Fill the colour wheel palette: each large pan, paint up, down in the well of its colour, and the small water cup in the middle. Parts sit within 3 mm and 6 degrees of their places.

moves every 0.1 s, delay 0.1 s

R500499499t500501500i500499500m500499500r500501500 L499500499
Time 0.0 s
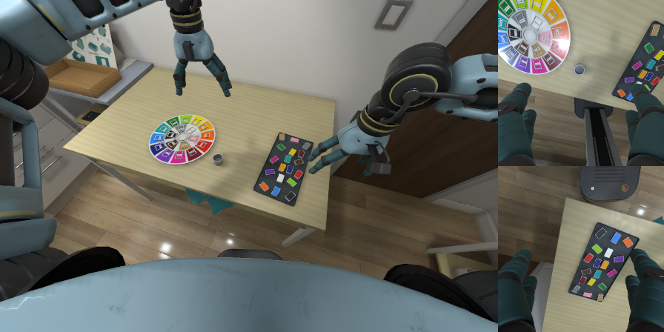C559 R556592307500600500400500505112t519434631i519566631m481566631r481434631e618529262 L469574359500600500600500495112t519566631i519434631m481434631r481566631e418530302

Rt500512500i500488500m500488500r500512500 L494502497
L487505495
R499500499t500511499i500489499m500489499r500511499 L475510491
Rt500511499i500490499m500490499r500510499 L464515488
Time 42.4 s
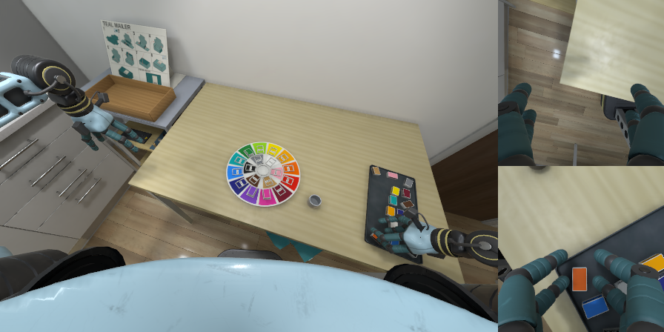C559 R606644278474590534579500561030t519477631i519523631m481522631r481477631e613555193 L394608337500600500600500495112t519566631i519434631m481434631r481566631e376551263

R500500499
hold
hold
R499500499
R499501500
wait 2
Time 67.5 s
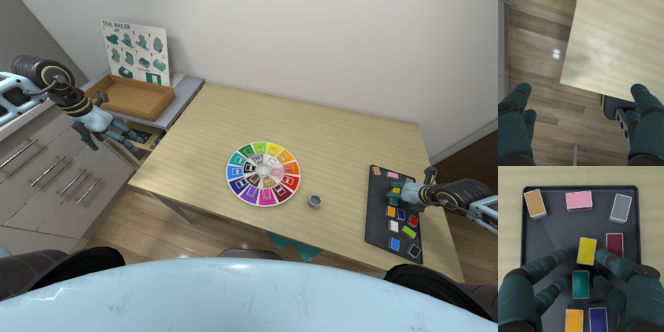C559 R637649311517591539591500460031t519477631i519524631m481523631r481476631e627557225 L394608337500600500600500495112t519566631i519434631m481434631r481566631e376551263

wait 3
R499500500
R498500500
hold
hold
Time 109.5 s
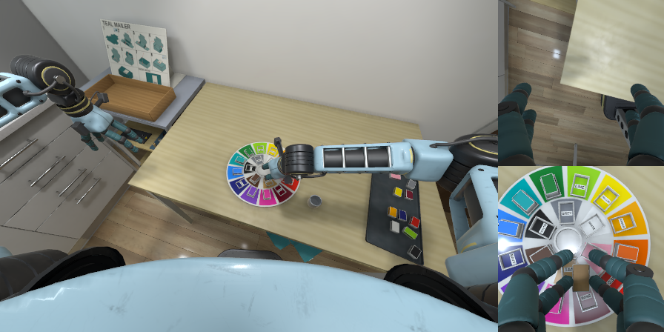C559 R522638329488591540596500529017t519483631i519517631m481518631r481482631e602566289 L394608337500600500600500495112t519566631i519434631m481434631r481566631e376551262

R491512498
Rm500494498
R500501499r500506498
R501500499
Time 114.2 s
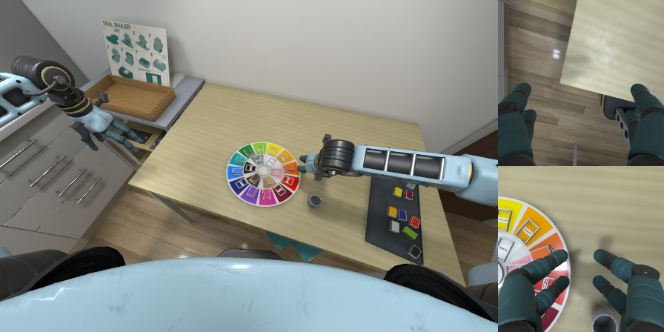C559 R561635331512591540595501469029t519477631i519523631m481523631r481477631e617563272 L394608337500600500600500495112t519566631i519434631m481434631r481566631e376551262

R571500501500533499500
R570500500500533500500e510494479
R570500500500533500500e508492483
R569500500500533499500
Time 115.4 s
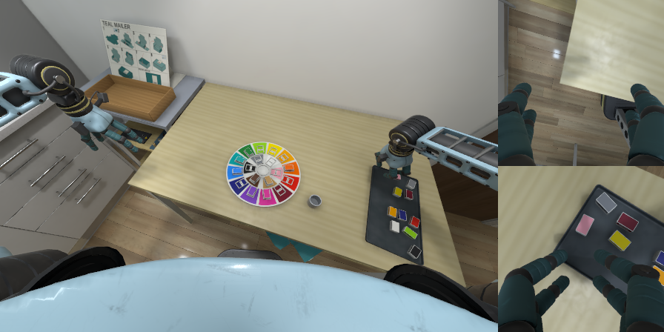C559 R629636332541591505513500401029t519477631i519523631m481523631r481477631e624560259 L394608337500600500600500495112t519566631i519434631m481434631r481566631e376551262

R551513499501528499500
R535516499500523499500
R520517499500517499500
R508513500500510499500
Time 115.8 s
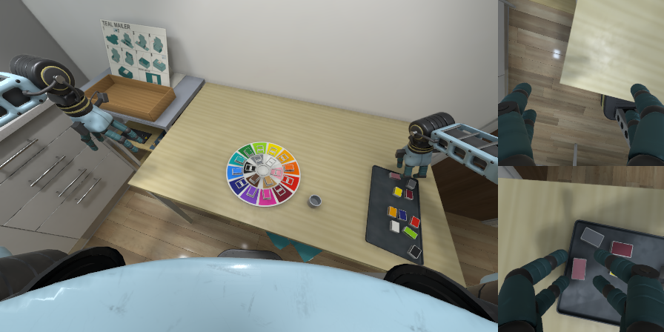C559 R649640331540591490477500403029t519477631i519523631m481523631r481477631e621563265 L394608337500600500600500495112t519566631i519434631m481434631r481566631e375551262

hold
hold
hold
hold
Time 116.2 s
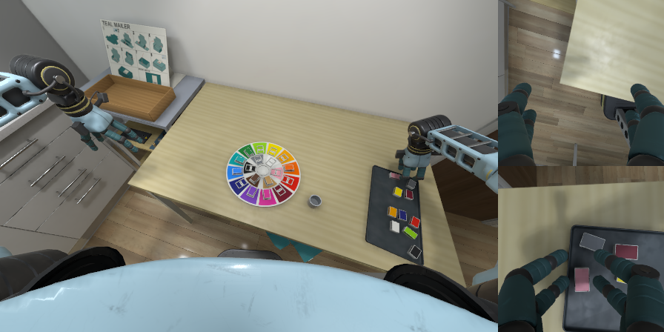C559 R653644331540591485465500406029t519477631i519523631m481523631r481477631e619565269 L394608337500600500600500495112t519566631i519434631m481434631r481566631e376551262

hold
hold
R499499500
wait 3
R498505498
R497509498
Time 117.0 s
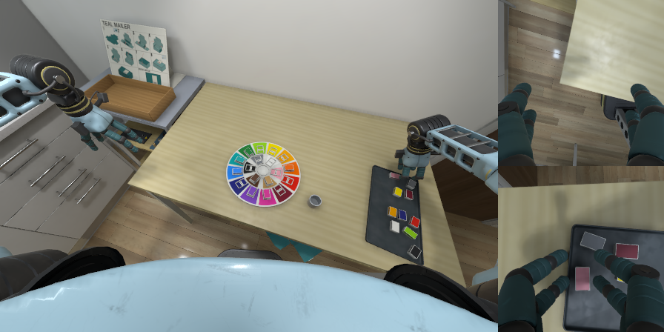C559 R653644331540591485466500406029t519477631i519523631m481523631r481477631e618565269 L394608337500600500600500495112t519566631i519434631m481434631r481566631e376551262

R497512498
R499510498
R500507498
R500504498
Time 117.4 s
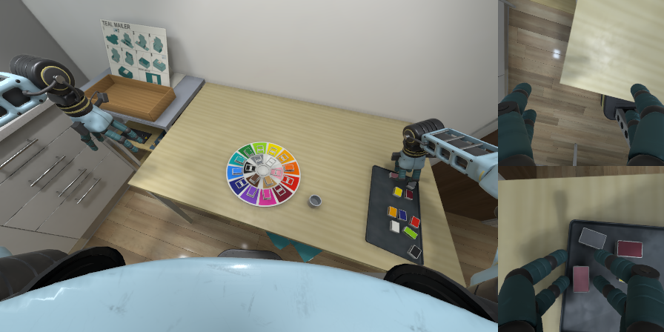C559 R652647331540591485466500406029t519477631i519523631m481523631r481477631e618566269 L394608337500600500600500495112t519566631i519434631m481434631r481566631e376551262

R499502498
R499501497
R498500494
R497499492
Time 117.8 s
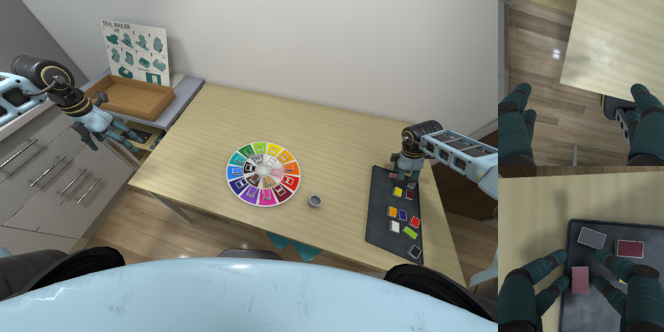C559 R652648330540591486466500406029t519477631i519523631m481523631r481477631e618567269 L394608337500600500600500495112t519566631i519434631m481434631r481566631e376551262

R496499489
R496498489
R498498493e502495498
R500499500
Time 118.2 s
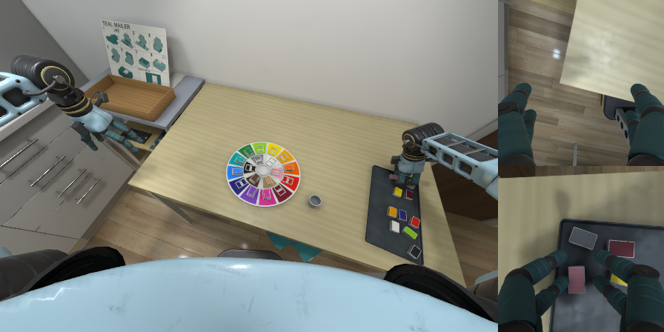C559 R651648327540591486466500406029t519477631i519523631m481523631r481477631e620566266 L394608337500600500600500495112t519566631i519434631m481434631r481566631e376551262

R501499503
hold
hold
hold
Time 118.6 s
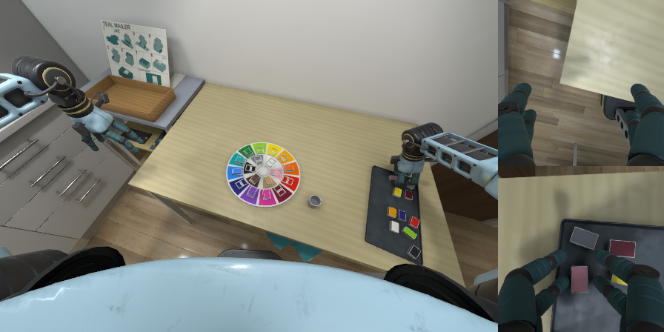C559 R651649328540591485466500406029t519477631i519523631m481523631r481477631e619566267 L394609337500600500600500495112t519566631i519434631m481434631r481566631e376551262

hold
hold
R501500499
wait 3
R500501500500499500500
R501503501500498500500
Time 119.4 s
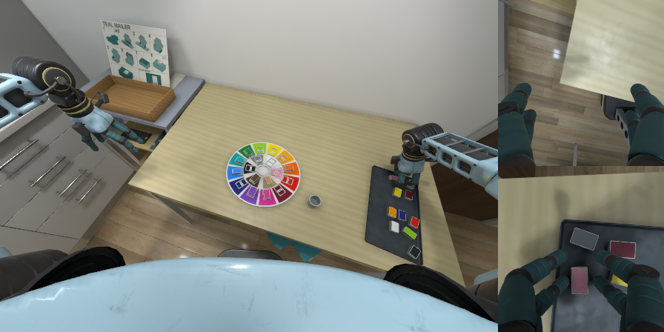C559 R651649328540591485466500406029t519477631i519523631m481523631r481477631e619566267 L394609337500600500600500495112t519566631i519434631m481434631r481566631e376551262

hold
R500503500
hold
hold
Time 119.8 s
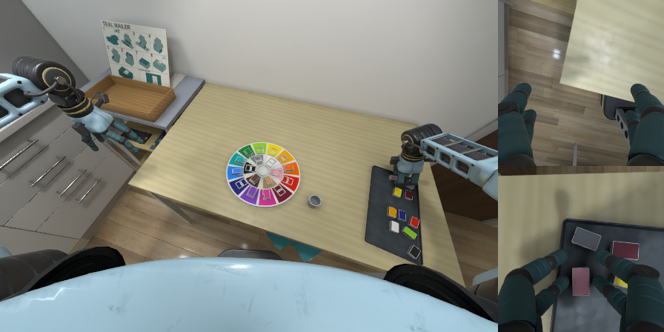C559 R651650328540591486467500406029t519477631i519523631m481523631r481477631e619566268 L394609337500600500600500495112t519566631i519434631m481434631r481566631e376551262

hold
R500499499t500505500i500496500m500496500r500504500
hold
Rt500505500i500496500m500496500r500504500
Rt500503499i500496499m500496499r500504499
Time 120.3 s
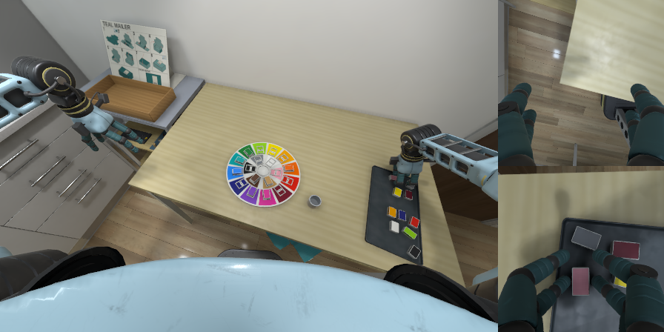C559 R651650328540591486467500405023t519481631i519520631m481520631r481479631e619566268 L394609337500600500600500495112t519566631i519434631m481434631r481566631e376551262

Rt500510496i500486495m500486495r500514495
Rt500503499i500496499m500496499r500504499
Rt500506498i500491497m500489496r500512496
Rt500495502i500506503m500500501r500501501
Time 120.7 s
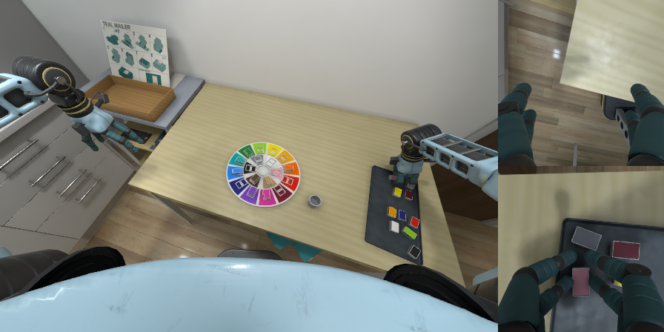C559 R651650328540591486467500405007t519488629i519511628m481517630r481483630e619566268 L394609337500600500600500495112t519566631i519434631m481434631r481566631e376551262

R500498499
R500492499
R499485499i500503501m500498500
R492474499
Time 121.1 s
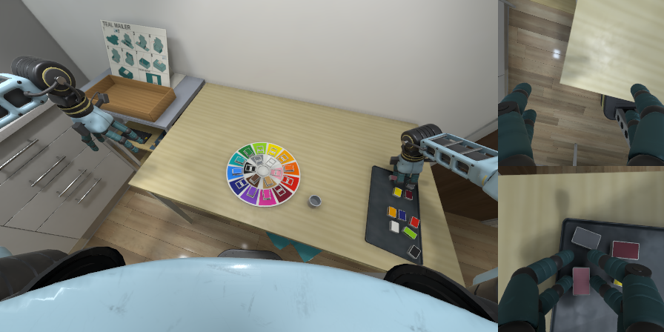C559 R651649328540591486467500405016t519484631i519516631m481519631r481482631e619566268 L394609337500600500600500495112t519566631i519434631m481434631r481566631e376551262

R482468500500499500500m500497500
R466468501r500502500
R452475502500498500500
R442483502m500497499r500503499
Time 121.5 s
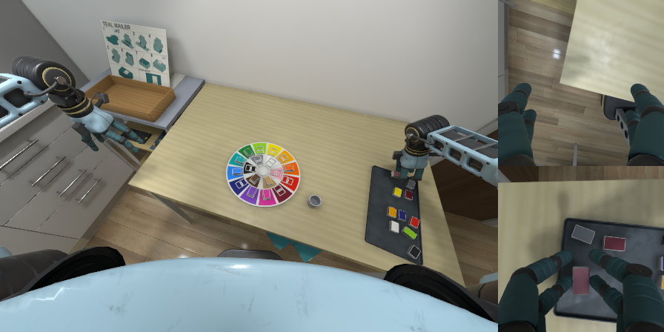C559 R646640329540591487468500405017t519483631i519517631m481518632r481482632e621562264 L394609337500600500600500495112t519566631i519434631m481434631r481566631e375551262

R438489503500498501500
R437492504500498501500
R436495503m500497499r500503499
R436496503499498500500r500504499
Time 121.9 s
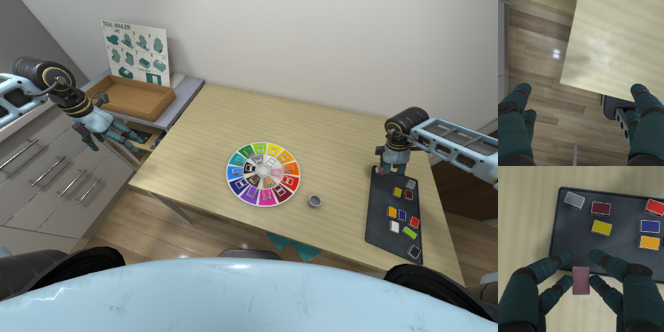C559 R629636330540591488470501405017t519483631i519517631m481518632r481482632e621561265 L394609337500600500600500495112t519566631i519434631m481434631r481566631e376551262

R435498503499498500500e486501525
R435498503
R436499503500498501500m500496498
R436499502500498501500r500504498
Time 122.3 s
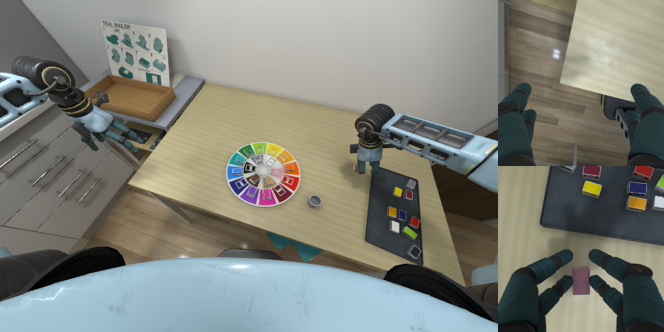C559 R605634331541590489473500404017t519483631i519517631m481518632r481482632e617562273 L394608337500600500600500495112t519566631i519434631m481434631r481566631e376551262

R437499503500498501500
R437500503500498500500
R437500503500498500500
R437501503500498501500r500505499
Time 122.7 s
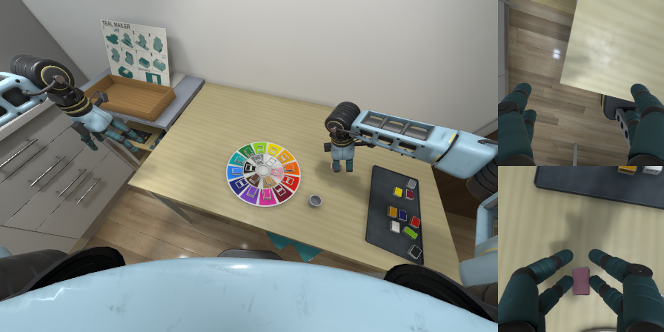C559 R583633333541591490475500403017t519483631i519517631m481518631r481482631e609564282 L394608337500600500600500495112t519566631i519434631m481434631r481566631e376551262

R437501503500498501500
R437501503500498501500m500495499
R437502502500498500500
R437504502500498501500
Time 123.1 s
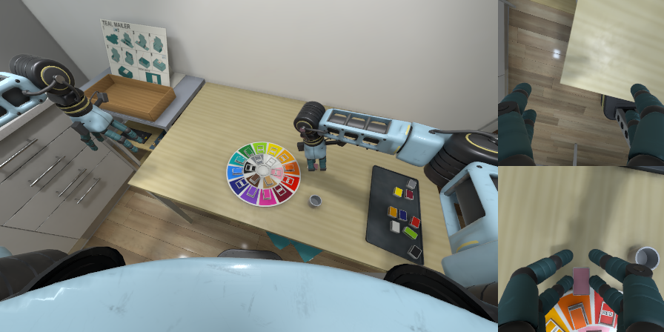C559 R561634334541591490477500403017t519483631i519517631m481518631r481483631e597567292 L394608337500600500600500495112t519566631i519434631m481434631r481566631e376551262

R439506502500498501500
R444509502501498501500
R452513502501498501500
R467516501
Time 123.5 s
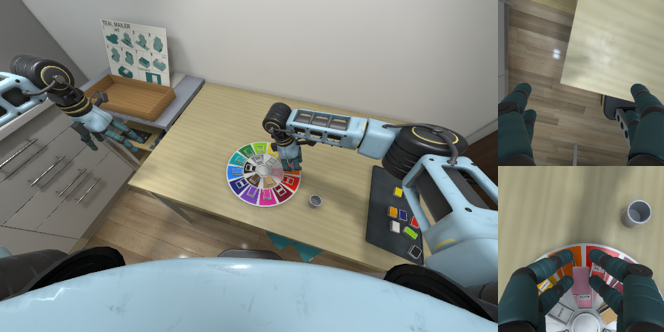C559 R540636335542591491480500402017t519483631i519517631m481518631r481483631e581570299 L394608337500600500600500495112t519566631i519434631m481434631r481566631e376551262

R481517500r500505498
R493512500501499500500m500494498
R498507499r500506498
hold
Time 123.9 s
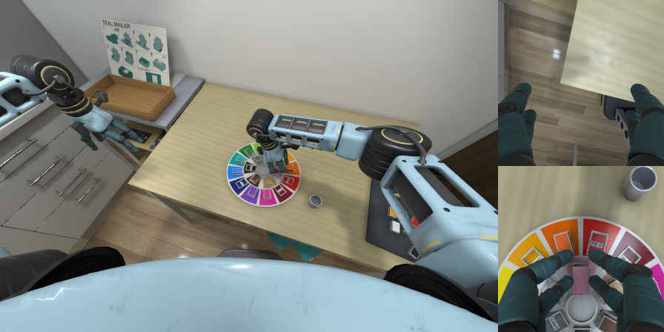C559 R531641336541591492481500402017t519483631i519517631m481518631r481483631e572573301 L394608337500600500600500495112t519566631i519434631m481434631r481566631e376551262

hold
R501499499
hold
Rr500506499
hold
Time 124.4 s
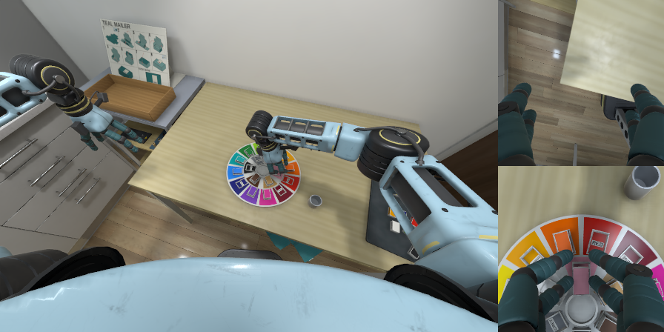C559 R531642336542591493481501402017t519483631i519517631m481517631r481483631e572573301 L394608337500600500600500495112t519566631i519434631m481434631r481566631e376551262

R502499499
hold
Rr500506498
Rm500493498
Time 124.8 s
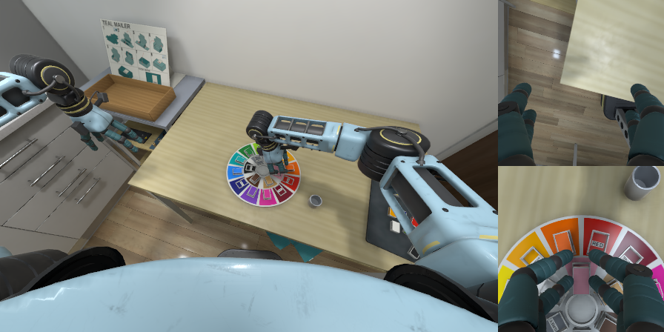C559 R531642336542591493481501402017t519483631i519517631m481517631r481483632e572573301 L394608337500600500600500495112t519566631i519434631m481434631r481566631e376551262

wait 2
R501505499
R501510499
R501514499499500500500
R501513499r500506497
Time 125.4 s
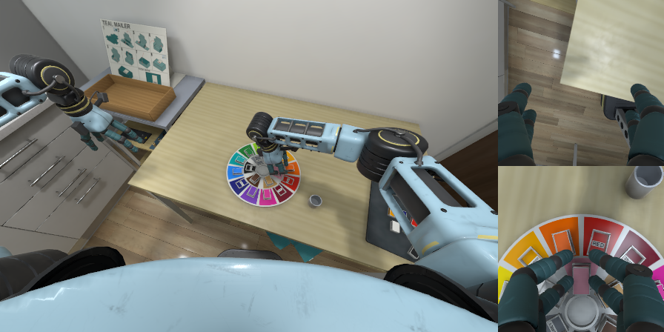C559 R531643336542591492481500402017t519483631i519517631m481517631r481483631e572574301 L394608337500600500600500495112t519566631i519434631m481434631r481566631e376551262

R501510499
R501506499
R501503499r500507498
hold
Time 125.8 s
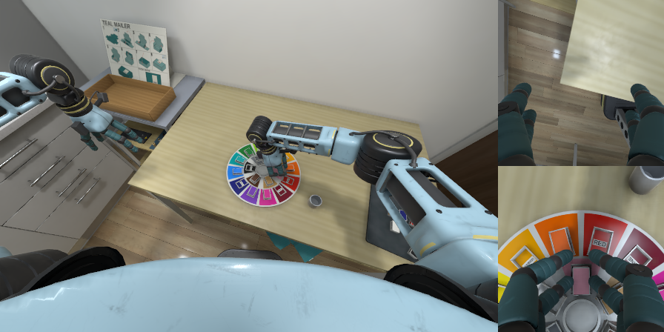C559 R531647336542590492481500402017t519483631i519517631m481517631r481483631e570576300 L394608337500600500600500495112t519566631i519434631m481434631r481566631e376551262

hold
hold
Rt500494500i500506500m500499498r500501499
Rm500500498r500499499
Rm500501498r500499499
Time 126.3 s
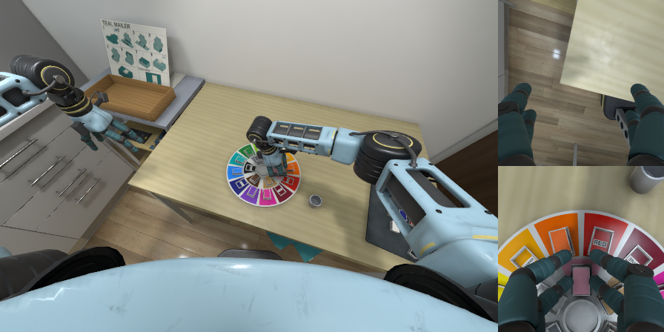C559 R531647336542591492481500402023t519480631i519519631m481518631r481482631e570576300 L394608337500600500600500495112t519566631i519434631m481434631r481566631e376551262

Rm500501499r500498499
Rm500502500r500498499
Rm500503501r500497501
Rm500503501r500497501
Rm500503501
R501499499m500502501
R501493499
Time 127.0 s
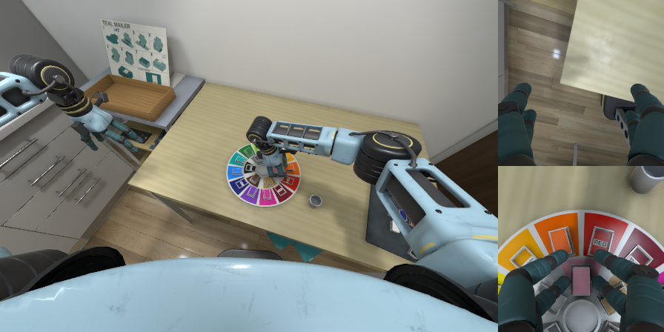C559 R531647336542590492481500402029t519477631i519523631m481522630r481478631e570576300 L394608337500600500600500495112t519566631i519434631m481434631r481566631e376551262

R502485498
R510476494500502501500
R521472488500503501500
R536475480500506500500
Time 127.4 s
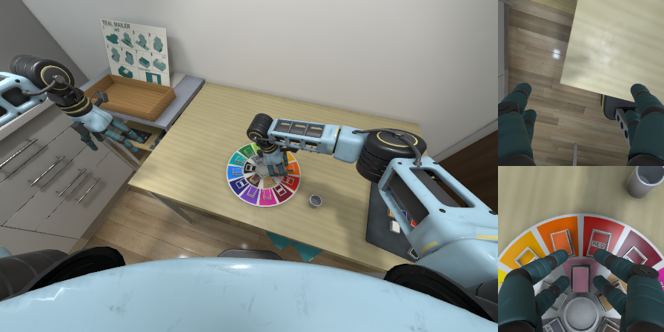C559 R532643335541591492481500402029t519477631i519523631m481523631r481478631e572574300 L394608337500600500600500495112t519566631i519434631m481434631r481566631e376551262

R547482473500507500500
R554489469500509499500
R557493468500510500500
R557495467499510500500
